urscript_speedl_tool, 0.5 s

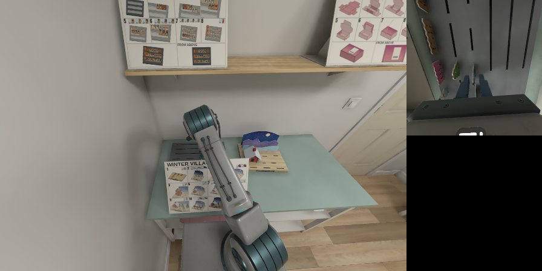R -6 740 607, 0 100 0, -4 0 100, 22. Base. Head -3 43. Camera 810, 0 68 73, 100 0 0

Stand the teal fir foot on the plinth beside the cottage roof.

speedl(in_tool([0.000, 0.000, 0.001, 0.00, 0.00, 0.00]), a=5)
rq_move(255)
set_base([0.000, 0.000, 0.000])
set_head([0.00, 0.00])
